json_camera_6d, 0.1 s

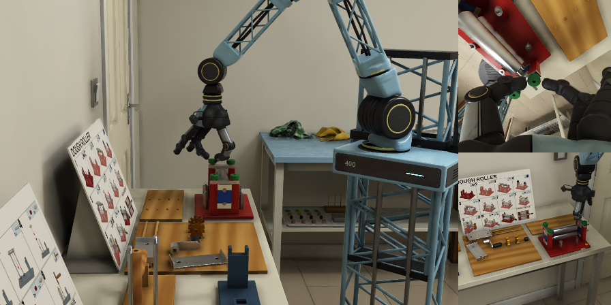R -54 20 1838, -1 98 21, -77 -14 62, 27, tips 0 -26 158, 30 124 157, 0 24 160, -30 125 157. Base. Camera 1404, 2 -98 -21
{"arm": {"position": [-0.054, 0.020, 1.838], "rotation": [-0.638, 0.155, -0.754, -0.770, -0.144, 0.622], "gripper": 0.027, "thumb": [0.000, -0.026, 0.158], "index": [0.030, 0.124, 0.157], "middle": [0.000, 0.024, 0.160], "ring": [-0.030, 0.125, 0.157]}, "base": [0.000, 0.000, 0.000]}

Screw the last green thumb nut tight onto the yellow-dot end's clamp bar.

{"arm": {"position": [-0.054, 0.020, 1.838], "rotation": [-0.278, 0.202, -0.939, -0.961, -0.072, 0.269], "gripper": 0.026, "thumb": [0.000, -0.027, 0.158], "index": [0.030, 0.124, 0.157], "middle": [0.000, 0.024, 0.160], "ring": [-0.030, 0.125, 0.157]}, "base": [0.000, 0.000, 0.000]}
